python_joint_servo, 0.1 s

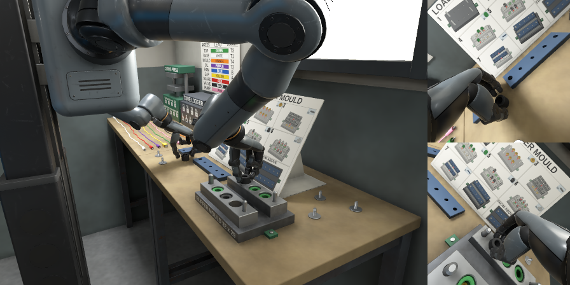R joints 71 66 -120 136 -2 -56 106, 393 -89 74, 2 0 -100, 94 35 2, 21, tips 17 25 123, 25 63 125, 6 62 124, -14 43 57. L joints -43 57 -22 135 -12 -42 59, 320 277 28, 3 0 -100, -100 1 -3, 38, tips 17 -20 123, 26 -74 124, 6 -74 124, -13 -40 67. Torso joints 710. Base. Camera 55 -765 409, 33 89 -30, 94 -35 -3
right.servo_j([1.236, 1.159, -2.097, 2.374, -0.043, -0.985, 1.857])
right.gripper.move(0.021)
right.move_thumb(0.017, 0.025, 0.123)
right.move_index(0.025, 0.063, 0.125)
right.move_middle(0.006, 0.062, 0.124)
right.move_ring(-0.014, 0.043, 0.057)
left.servo_j([-0.754, 0.998, -0.392, 2.362, -0.208, -0.736, 1.031])
left.gripper.move(0.038)
left.move_thumb(0.017, -0.020, 0.123)
left.move_index(0.026, -0.074, 0.124)
left.move_middle(0.006, -0.074, 0.124)
left.move_ring(-0.013, -0.040, 0.067)
torso.move(0.710)
base.move(0.000, 0.000, 0.000)

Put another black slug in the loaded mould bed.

right.servo_j([1.233, 1.157, -2.096, 2.371, -0.044, -0.985, 1.858])
right.gripper.move(0.019)
right.move_thumb(0.017, 0.024, 0.123)
right.move_index(0.025, 0.064, 0.125)
right.move_middle(0.006, 0.063, 0.124)
right.move_ring(-0.013, 0.043, 0.057)
left.servo_j([-0.752, 0.996, -0.394, 2.359, -0.209, -0.735, 1.031])
left.gripper.move(0.029)
left.move_thumb(0.017, -0.024, 0.123)
left.move_index(0.026, -0.070, 0.124)
left.move_middle(0.006, -0.069, 0.124)
